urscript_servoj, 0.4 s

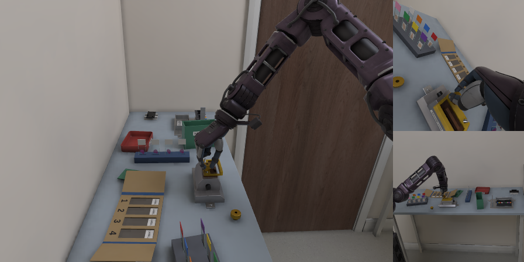R joints -24 132 -20 115 40 7 71, 426 -344 97, 1 0 -100, 93 37 1, 0, tips 20 32 102, 13 51 104, 5 37 54, -8 34 48, -18 34 43. Torso joints 636. Base. Camera 510 280 476, -7 -91 -41, -100 7 3
servoj([-0.4146, 2.2962, -0.3471, 2.0072, 0.6969, 0.1178, 1.2444])
rq_move(255)
set_thumb([0.020, 0.032, 0.102])
set_index([0.013, 0.051, 0.104])
set_middle([0.005, 0.037, 0.054])
set_ring([-0.008, 0.034, 0.048])
set_little([-0.018, 0.034, 0.043])
set_torso([0.636])
set_base([0.000, 0.000, 0.0000])

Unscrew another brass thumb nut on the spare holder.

servoj([-0.6575, 2.3491, -0.2535, 1.6302, 0.2993, 0.8033, 1.0674])
set_thumb([0.015, 0.040, 0.099])
set_index([0.016, 0.036, 0.099])
set_middle([0.005, 0.038, 0.053])
set_ring([-0.009, 0.035, 0.047])
set_base([0.000, 0.000, -0.0006])
